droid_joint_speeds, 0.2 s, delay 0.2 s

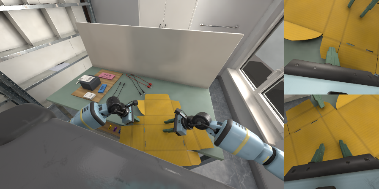R joints 67 35 -82 98 -93 46 -42, 417 -23 868, -1 68 -73, 100 3 1, 48. L joints 28 41 -34 117 -124 71 -21, 398 158 870, 24 -49 -84, -90 -43 0, 0. Torso joints 500. Base. Camera 112 27 1426, 66 23 -71, 33 -94 0

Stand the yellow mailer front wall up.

[0.19, 0.30, -0.06, 0.40, -0.17, -0.03, 0.57, 0.75, -0.02, 0.00, 0.00, 0.02, -0.02, -0.01, 0.01, 1.00, 0.001, 0.000, 0.000, 0.00]
